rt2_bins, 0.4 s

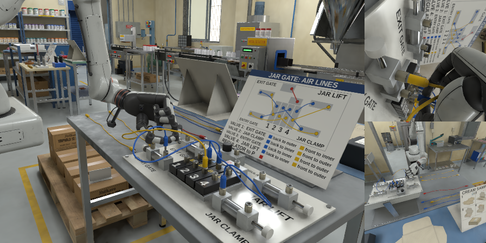R 472 -239 92, -26 -87 -43, 95 -30 3, 0, tips 24 52 155, 26 78 157, 9 64 89, -14 61 79, -31 59 72. Base. Camera -2 -849 390, 63 72 -29, 76 -65 2

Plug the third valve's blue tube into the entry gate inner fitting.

0 128 129 124 128 128 128 255 128 125 130 127 131 130 128 128 129 128 128 128 128 128 128 128 128 128
